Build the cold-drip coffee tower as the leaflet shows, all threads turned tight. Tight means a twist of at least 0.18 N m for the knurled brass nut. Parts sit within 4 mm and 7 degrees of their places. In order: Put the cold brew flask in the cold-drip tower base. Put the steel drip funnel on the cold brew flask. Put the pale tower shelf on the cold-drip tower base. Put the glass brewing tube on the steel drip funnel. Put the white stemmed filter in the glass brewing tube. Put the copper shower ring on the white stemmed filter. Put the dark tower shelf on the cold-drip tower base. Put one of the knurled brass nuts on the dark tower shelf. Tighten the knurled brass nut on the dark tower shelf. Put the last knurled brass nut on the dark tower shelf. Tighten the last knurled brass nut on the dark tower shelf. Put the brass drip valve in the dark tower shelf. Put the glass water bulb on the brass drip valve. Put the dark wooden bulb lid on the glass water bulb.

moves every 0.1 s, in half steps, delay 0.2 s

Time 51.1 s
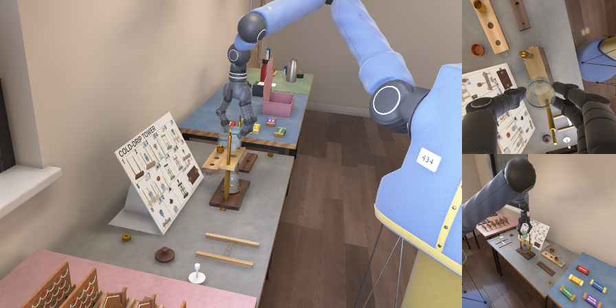C524 R507618572500600500580500440045t500467676i515533677m485534678e592497632

hold
R503508499
R504518500
R504522500
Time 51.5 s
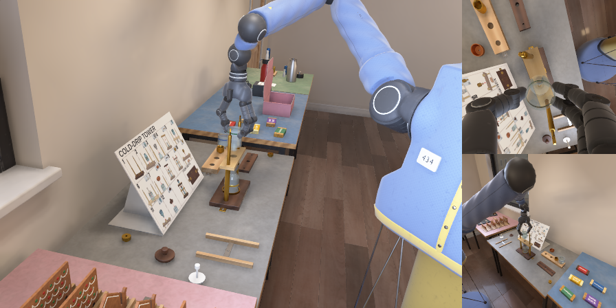C524 R507618572500600500580500440045t500467676i515533677m485534678e593497632

R503520499
R503516499
R503514499
R503516499
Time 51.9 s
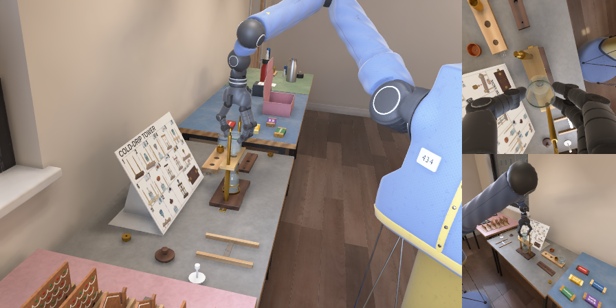C524 R507623572500600500580500440045t500467676i515533677m485534678e591499633

R503520499
R503518499
R503512499t500509498i500493499m500492499
R503504499t500503500i500497500m500497500
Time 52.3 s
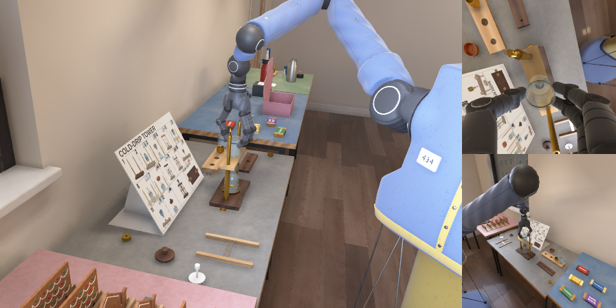C524 R507628572500600500580500440045t500467676i515533677m485534678e589501634

Rt500499500i500501500m500501500
R503498499t500498500i500502500m500502500
Rt500497500i500504500m500504500
Rt500497500i500504500m500504500
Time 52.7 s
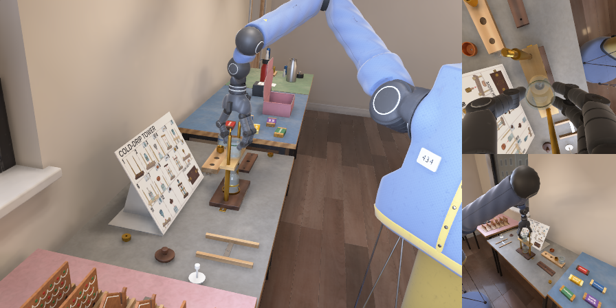C524 R508629572500600500580500440047t500465676i515534678m485535678e588503635

Rt500497500
Rt500497500
hold
Rt500498500i500501500
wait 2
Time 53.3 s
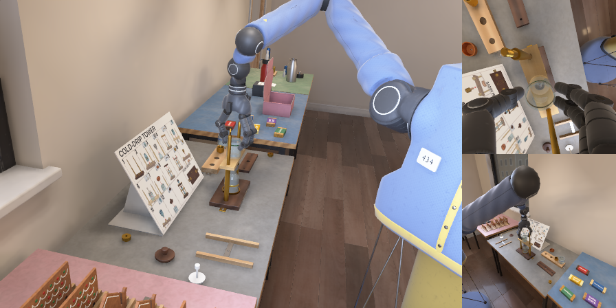C524 R507629572500600500580500440056t500460676i515539678m485539678e588503635

R503482499
R503466499
R503450497
R504438495t500504500i500496500m500496500
R505428482500498500500t500512500i500489500m500488500
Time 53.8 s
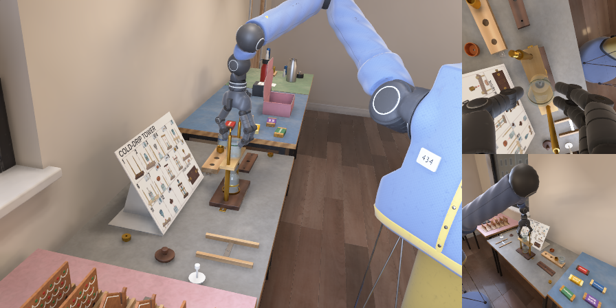C524 R507625572500600500580500440057t500459676i515539678m485539678e589501634

R505420464500496500500i500489500m500488500
R501422442500494500500t500512500i500489500m500488500
R492428426500494500500t500501500i500500501m500499500e474460462
R478452419501496498500t500504499i500497499m500497499
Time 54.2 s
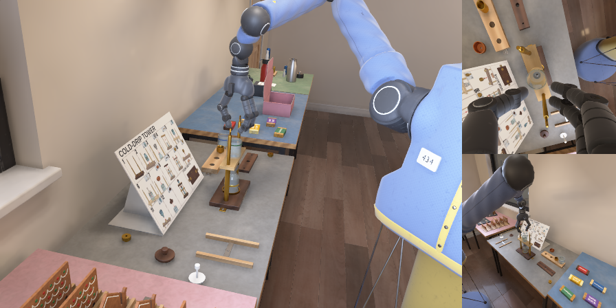C524 R508610567499600500581501441037t500470676i515530678m485529678e593494631

R465476414t500503500i500497500m500497500
R463506413i500495500m500495500e415510471
R468524411497502501500t500503501e411524476
R478538412497504501500t500500501i500500501m500499500e411530476
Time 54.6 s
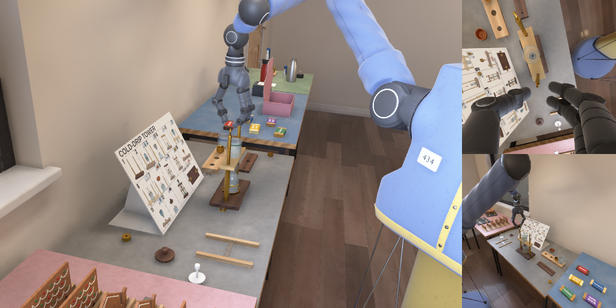C524 R502601550500600501583501444028t500474676i515526678m485525678e583486621

R484540414497504501500t500506499i500496499m500496499e414528473
R486546413497506501500t500501500i500499500m500499500e417522464
R486548413497506501500i500498500
R486550409497504501500i500499500
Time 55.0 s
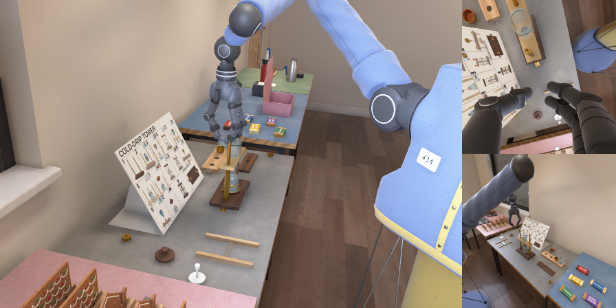C524 R497609532500600501581500442022t500478676i515523678m485521678e564489613

R486552409497504501500
R487554407497506501500
R485556406497506501500
R485556404497506501500
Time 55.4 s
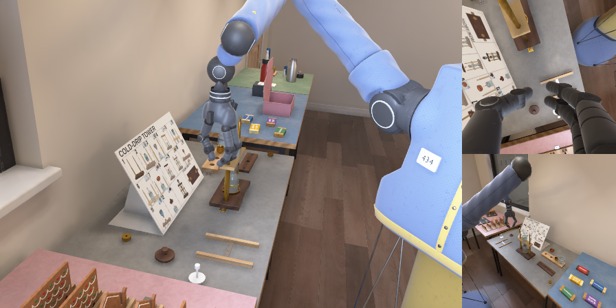C524 R493621512500600501579500439022t500477677i515522678m485521678e547488599

R484558402497506501500
R485558400497506501500
R484560397497506501500
R484560397497506503500
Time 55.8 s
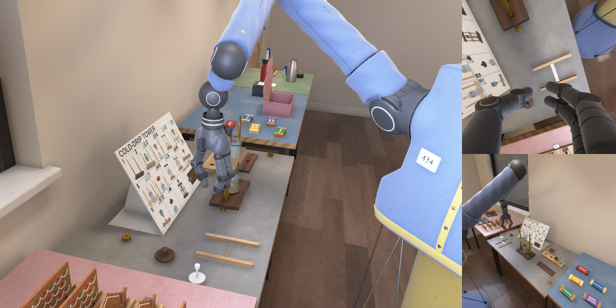C524 R489635489501600501576500435022t500477677i515522678m485521678e527489573

R484562397497506503500
R482562401497506501500
R484562408497506501500e435566424
R488558420e431596463
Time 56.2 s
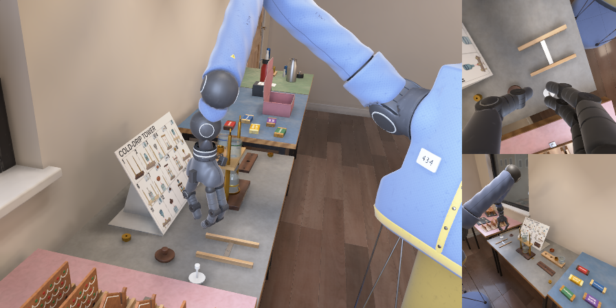C524 R485647470500600501574500432022t500477677i515522678m485521678e516493555

R490548443497504501500e442592484
R492534465e465558484
R497518480
hold
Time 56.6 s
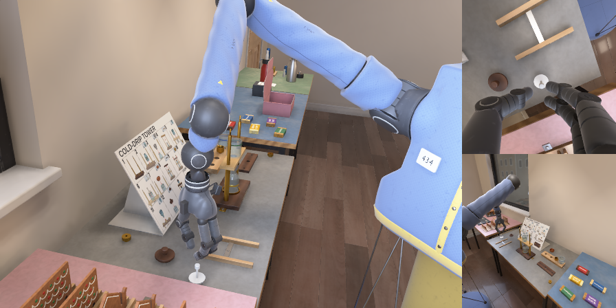C524 R482659455501600501571500430022t500477677i515522678m485521678e502510542

hold
hold
hold
hold
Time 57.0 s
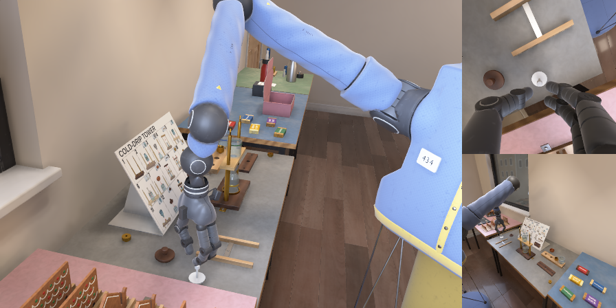C524 R482660453500600500571500430022t500477677i515522678m485521678e502510541

hold
R503508499
R503520499
R503530499
R503532499t500504500i500496500m500496500
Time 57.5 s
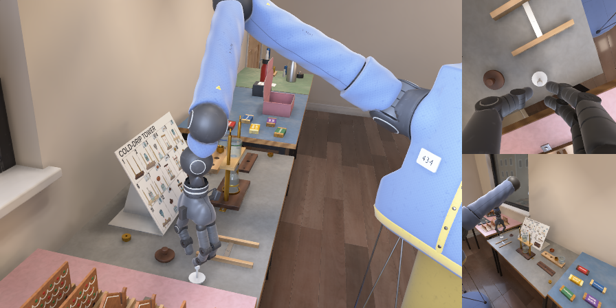C524 R482661454500600500571500430022t500477677i515522678m485521678e501512540

R503528499t500505500i500495500
R502522501t500505500m500495500
Rt500505500i500495500m500495500
Rt500505500i500495500m500495500
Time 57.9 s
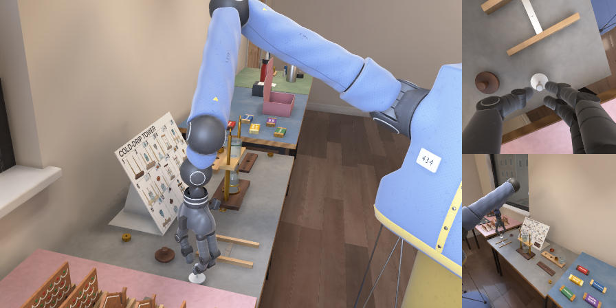C524 R482668453500600500572500430015t500481677i515518678m485518678e499515538

Rt500505500i500495500m500495500
R503498499t500505500i500495500m500495500
R503498499t500500499i500500499m500495500
Rt500499499i500500499m500495500
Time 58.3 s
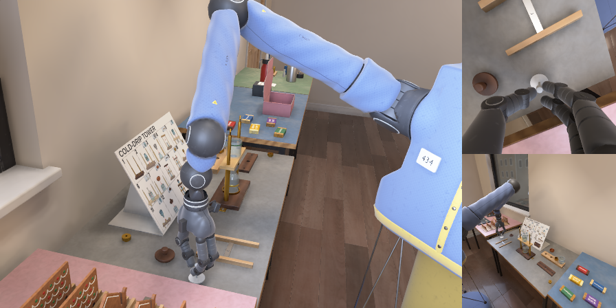C524 R482669454500600500571500430007t500485677i515515678m485514678e499516538

Rt500503499i500497499m500500499
Rt500507498i500495499m500499499
Rt500508498i500494499m500499499
Ri500494498m500498499
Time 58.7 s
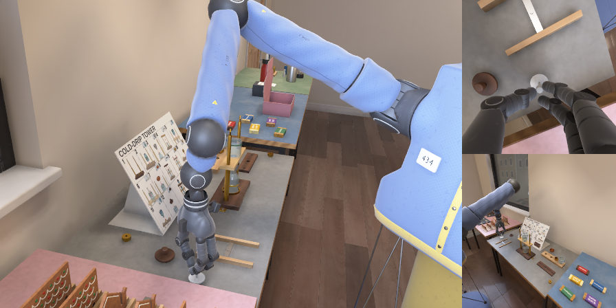C524 R482669454500600500571500430004t500485677i515515678m485509678e499516538

R503496499i500493498
R503482499
R505464504
R511442521
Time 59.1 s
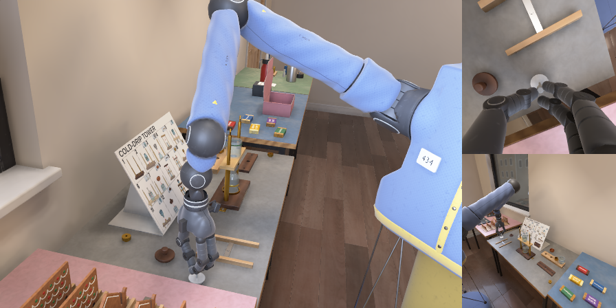C524 R482669453500600500571500430001t500488676i515515679m485508677e499515538

R520428544
R529420569e538466592
R537424587
R541428599
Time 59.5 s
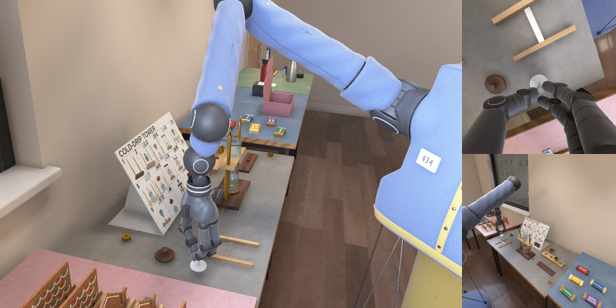C524 R484659458500600500571500430001t500488676i515515679m485508676e504509546

R543434600
R542436602
R542436602e565500621
R542438602503502499500t500504499i500492497e569510621
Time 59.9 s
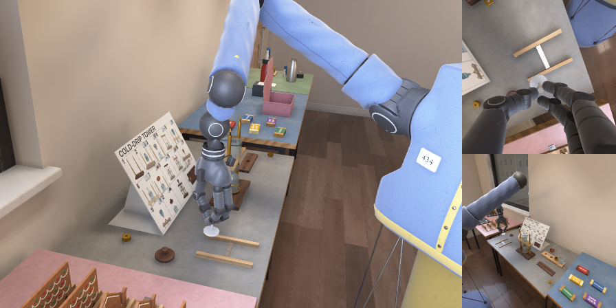C524 R492644478500600499571500430001t500488676i515515679m485507676e515503570

R541440599e570516613
R539442592e570522606
R536446585
R535450582
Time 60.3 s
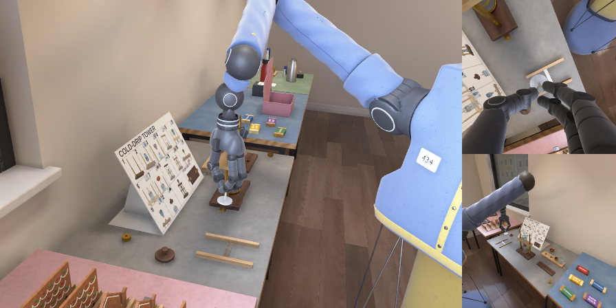C524 R502630502500600499571499430001t500488677i515515679m485507676e535506602

R531454576
R530456572
R527460564
R522466554
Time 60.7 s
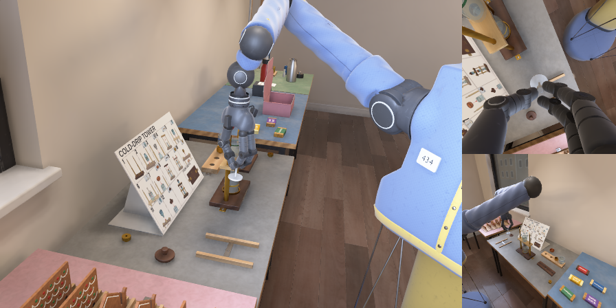C524 R508621517500600499571499430001t500488677i515515679m485507676e545512617

R518474543e531528537
R516476541e540506530
R516474541e550488526
R518472543e555482523
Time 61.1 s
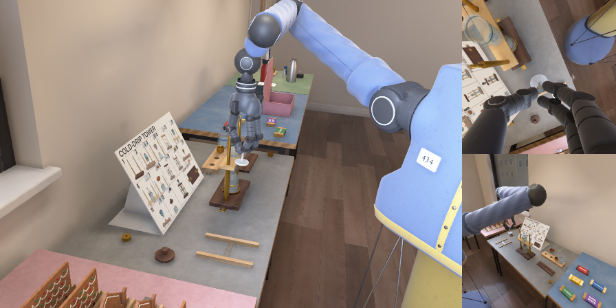C524 R512615529500600499571499430001t500488677i515515679m485507676e555520628

R514474546e560478523
R510476551e569472522
R510478551e575464518
R510478553e582450510
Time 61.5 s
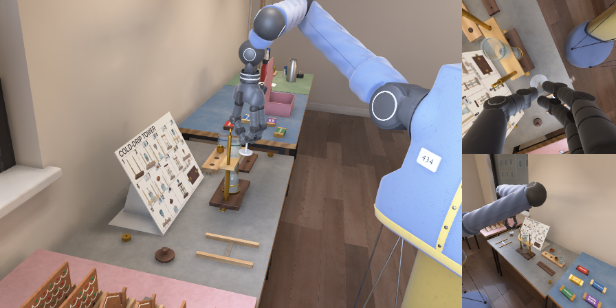C524 R515609540500600500571500430001t500488677i515515679m485507676e570514634

R499480570e594436502
R487484589502498501500e588456506
R471494592e571458499
R457506578e546432470
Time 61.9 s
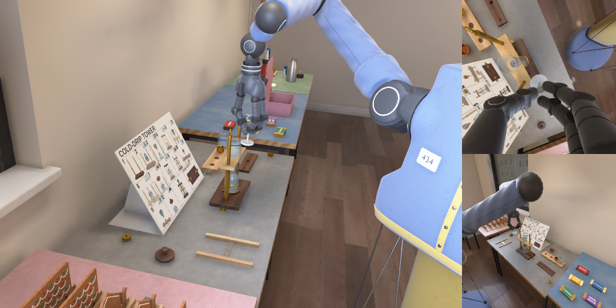C524 R515606553500600500571500430001t500488677i515515679m485507676e588503635

R455514556e517434462
R463516531e495472479
R478512513e488502498
R492504505e494506504
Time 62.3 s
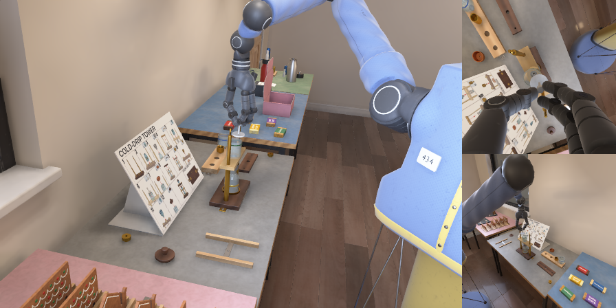C524 R507608568501600500572499430001t500488677i515515679m485507676e593492629

Re499504504
hold
hold
hold
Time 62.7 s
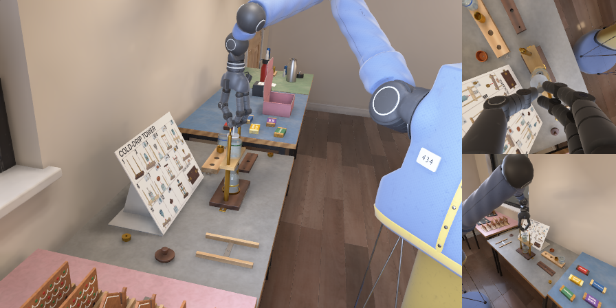C524 R505609570500600500572500430001t500488677i515515679m485507676e592493629

hold
R504498500
R509504504
R513512505
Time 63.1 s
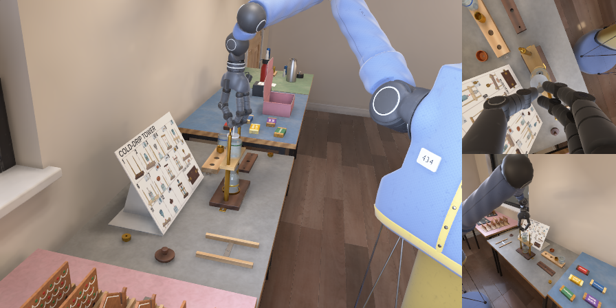C524 R505609570500600500572500430001t500488677i515515679m485507676e592493629

R511516504
R504516500
R503518499
R503522499
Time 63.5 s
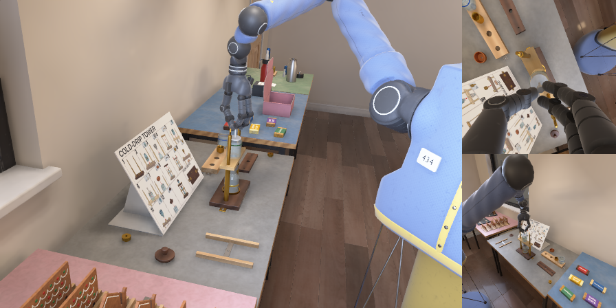C524 R507613571500600500572500430001t500488677i515515679m485507676e593495631

R503526499
R503528499
R503522499
R503516499t500503499i500493498
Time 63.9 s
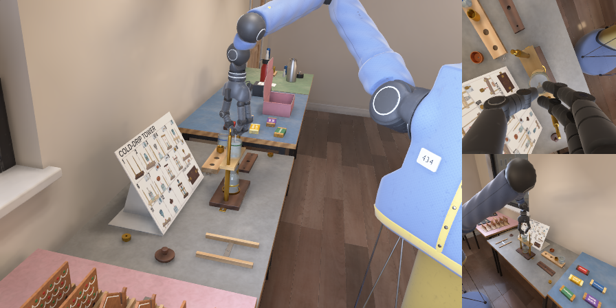C524 R506618571500600500572500430001t500488677i515515679m485507676e591497632

R503506499t500501500i500498499
Rt500499500i500501500m500501500
Rt500498500i500502500m500503500
Rt500497500i500503500m500504500
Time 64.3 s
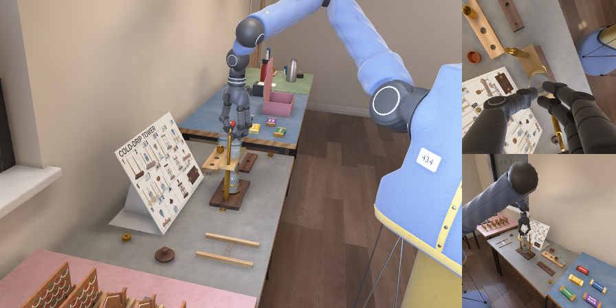C524 R506622571500600500572500430002t500487677i515516679m485507676e589499633

Rt500496499i500504499m500505500
Rt500494499m500507501
Ri500501499m500507501
Rt500497500
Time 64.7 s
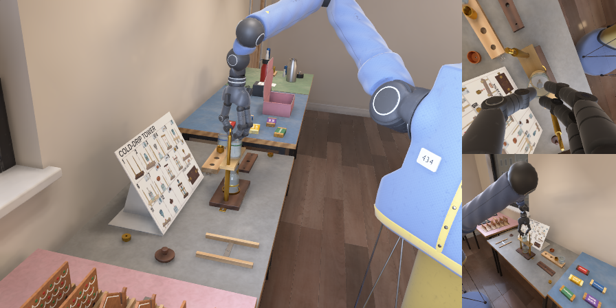C524 R506621571500600500572500430009t500483677i515519679m485512676e589499633

Ri500499500m500503501
Ri500499500m500502501
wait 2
R503484499
R503468499
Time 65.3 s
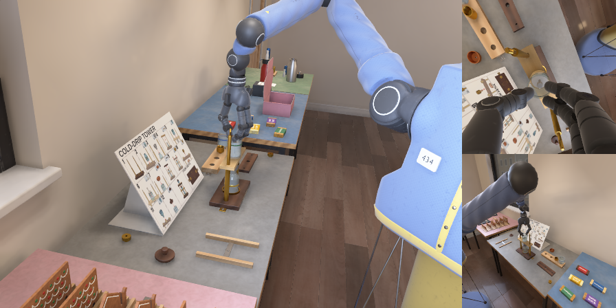C524 R506621571500600500572500430017t500480677i515519678m485518678e589499633

R499454502
R495454507500502500500t500496500i500504500m500505500
R482468525500506500500t500488500i500512500m500513500
R466488543500508500500t500480500i500521500m500521500
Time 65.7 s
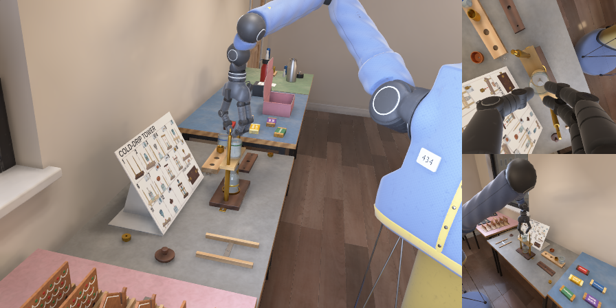C524 R506616571500600501572500430017t500480677i515519678m485518678e591497632

R452514563500510500500t500479500i500521500m500521500
R443534577500512500500i500515500e476520508
R441548582499514502500
R444558584501514503500
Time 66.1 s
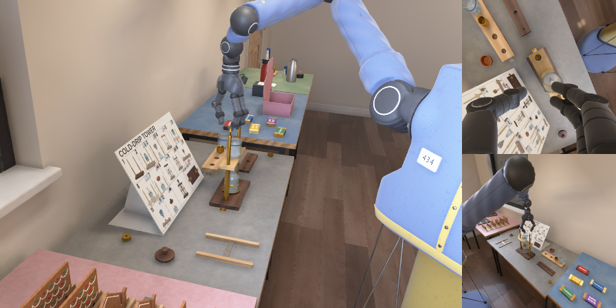C524 R499614580500600500568500426051t500462677i515536678m485536678e591496631

R451568584502514501500
R455570583502512501500
R455572583503512503500
R455574583503512503500
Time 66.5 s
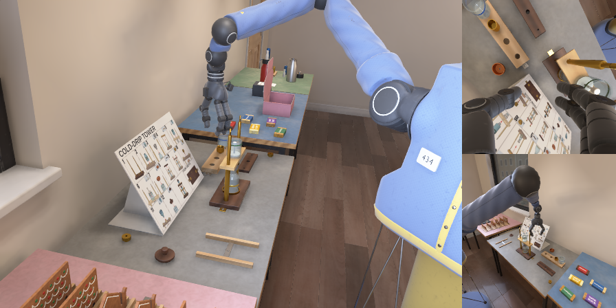C524 R487626598501600499560499420065t500455677i515543678m485543678e584503634

R458574582501512503500
R456576580501512503500
R453578576503514503500
R451580571504514501500
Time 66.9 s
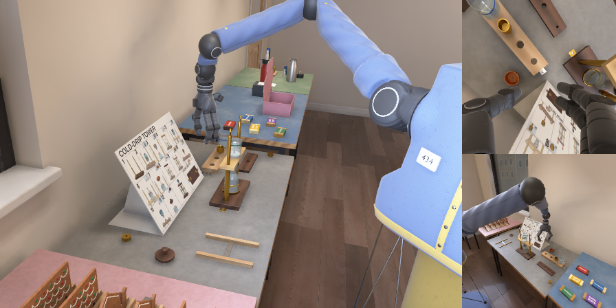C524 R476644618501600499552498414066t500455677i515543678m485543678e575516637

R453576555502514501500
R458570535501514503500
R469554518503510503500
R481536505503506503500
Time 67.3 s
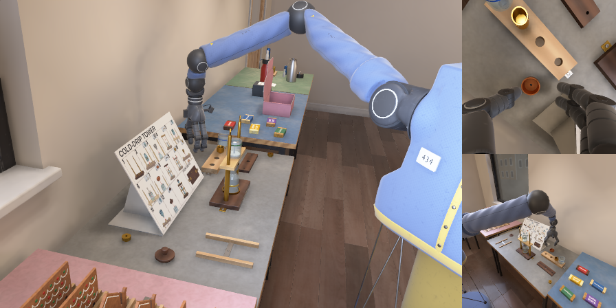C524 R467659630501600499544499410066t500455677i515543678m485543678e567527638

R492516499
hold
hold
hold
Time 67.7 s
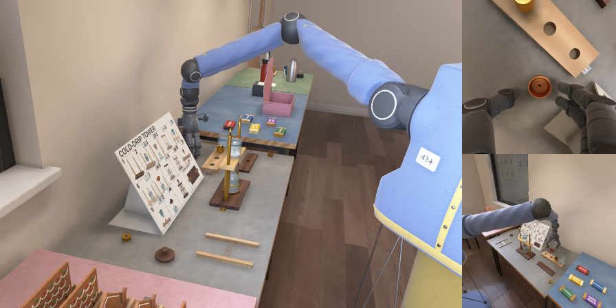C524 R462668633500600500539500408066t500455677i515543678m485543678e563535639

hold
R503508499
R503520497
R503530497
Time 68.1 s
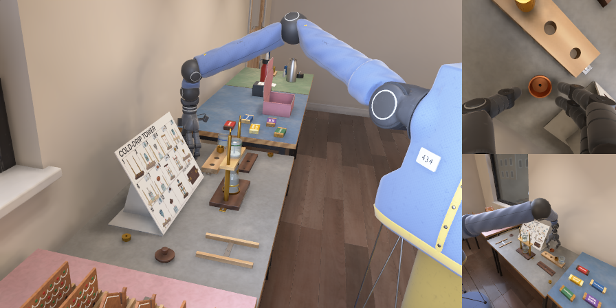C524 R462668633500600500539500408066t500455677i515543678m485543678e563535639

R503532499t500504500i500496500m500496500
R503528499t500511500i500489500m500489500
R503520499t500503500i500497500m500497500
Rt500502500i500498500m500498500
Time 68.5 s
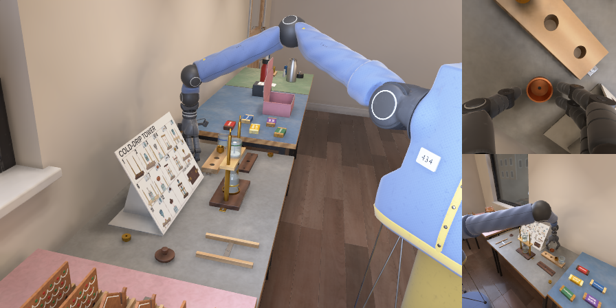C524 R462674633500600500539500408065t500455677i515543678m485543678e561539640

Rt500501500i500499500m500499500
Rt500507499i500494499m500494499
Rt500503500i500496500m500496500
Rt500503500
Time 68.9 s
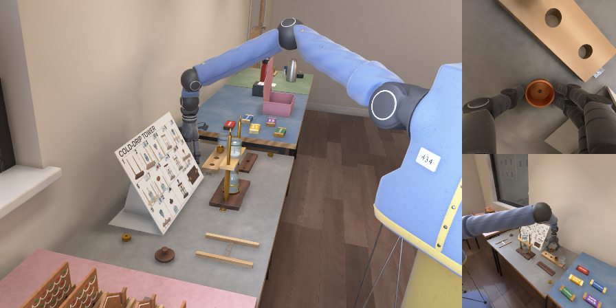C524 R462677633500600500539500408053t500461677i515537678m485537678e561540640

Rt500506499i500496499m500495499
Rt500511497i500492498m500492498
R503498499t500512497m500491498
R503494499t500512497i500491498m500490498
R503482499
R504464500i500491498
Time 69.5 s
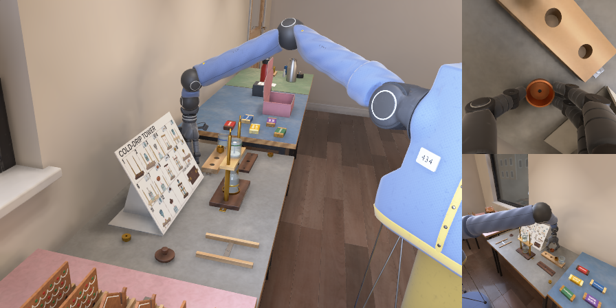C524 R462677633500600500539500408047t500465676i515534678m485535678e561540640

R516438498500498500500
R529418492500494500500
R541404473500490500500
R550404453500490500500
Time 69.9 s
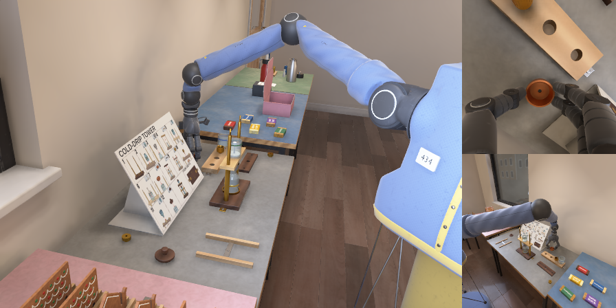C524 R465667632500600500541500409047t500465676i515534678m485534678e565531639

R552404437500490500500
R551410428499490497500
R549414422499492497500
R548414420498492499500
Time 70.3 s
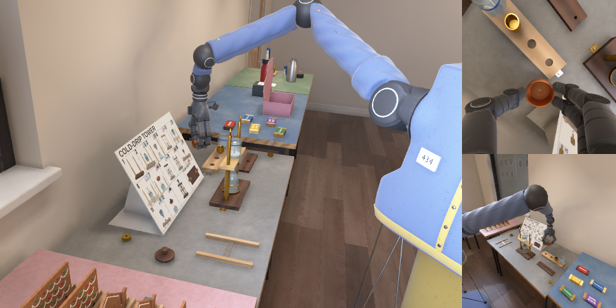C524 R474649622499600501547501412047t500465676i515534678m485534678e573519638

R549414418498492499500
R552414415499490497500
R552418415499490497500
R553422413499492497500e527460485
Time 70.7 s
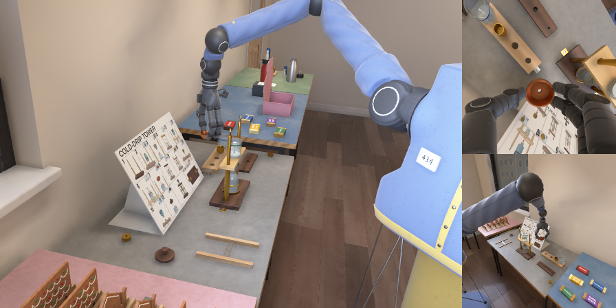C524 R485630603499600501553501415047t500465676i515534678m485534678e584505635

R559436409497492497500e524468488
R565450405497490497500e520478493
R562470412498492499500e513492499
R554488420498494499500e504500501
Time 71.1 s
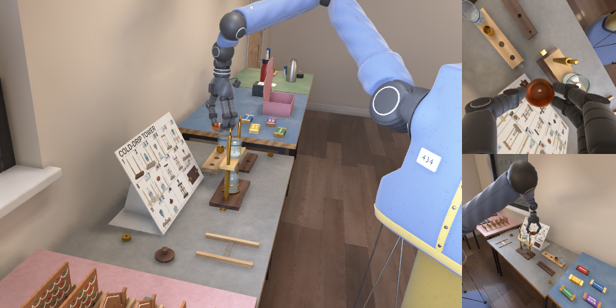C524 R495618587499600501558501418047t500465676i515534678m485534678e589498632

R540504440
R526510461499496497500
R514506482
R507500492498500499500
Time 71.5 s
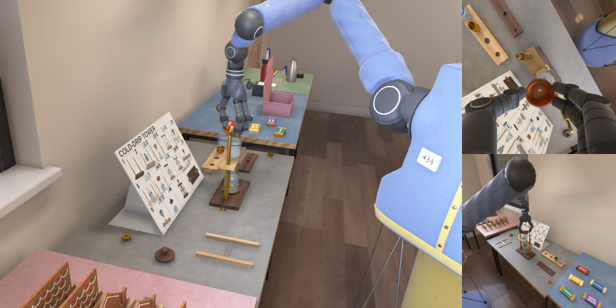C524 R505617572500600501561501421047t500465676i515534678m485534678e590497632

R503496497
R503496499498500499500
hold
hold
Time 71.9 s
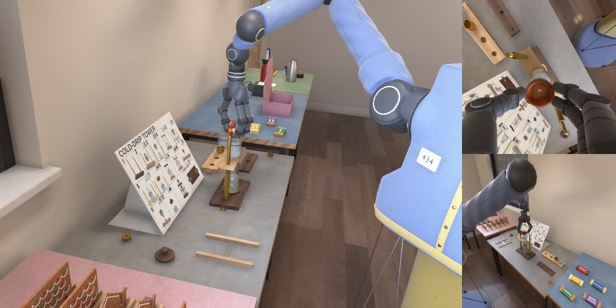C524 R506617571500600500561500421047t500465676i515534678m485534678e590497632

R510506502
R516514504
R514518503
R508518501
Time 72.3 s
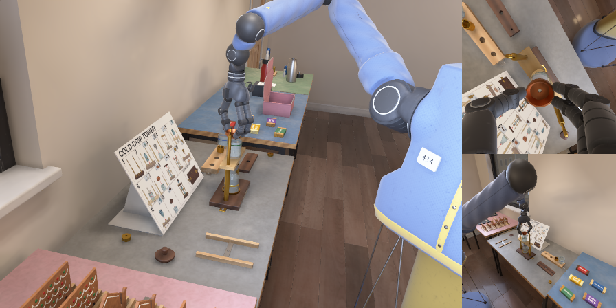C524 R507619572500600500562500421047t500465676i515534678m485534678e591498633

R504516500
R503512499t500509498i500493499m500493499
R503506499t500503500i500498500m500497500
Rt500499500i500501500m500501500
